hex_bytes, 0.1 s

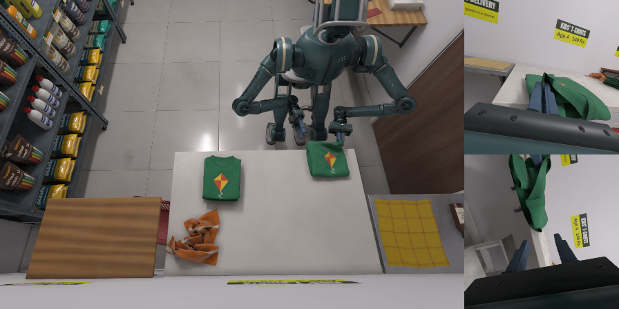R 352 1171 625, 18 0 -98, 0 -100 0, 50. L 531 1145 553, -19 -14 -97, -98 3 19, 4. Base. Camera 1182, -2 92 40, 100 2 0

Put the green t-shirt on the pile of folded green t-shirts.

7F17FF80E8008008008C6800800800800800800F53800800800
